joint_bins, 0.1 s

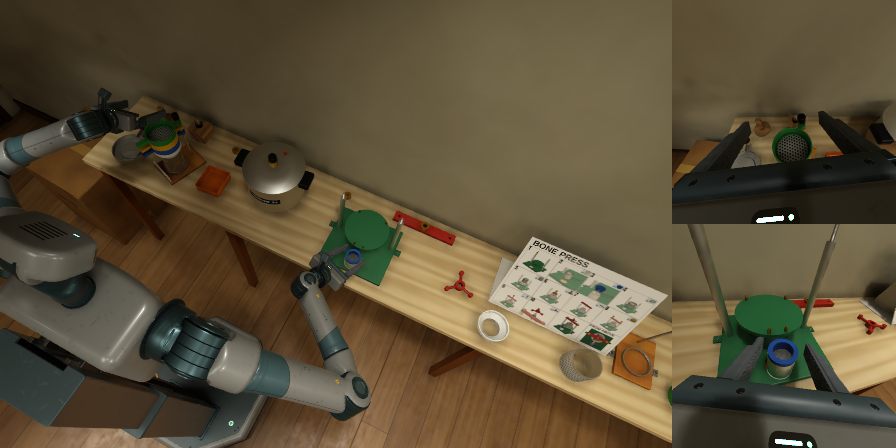R joints 13 53 -46 121 -15 -73 -97, 591 -398 87, 81 -30 -50, -34 -94 1, 76. L joints 41 66 -34 130 34 -80 -121, 642 424 344, 80 14 -58, 17 -98 0, 126. Torso joints 783. Base. Camera 40 -532 1411, 43 16 -89, 44 -90 5

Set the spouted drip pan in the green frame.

129 131 130 137 132 120 125 151 128 133 129 115 146 133 121 235 128 128 128 128
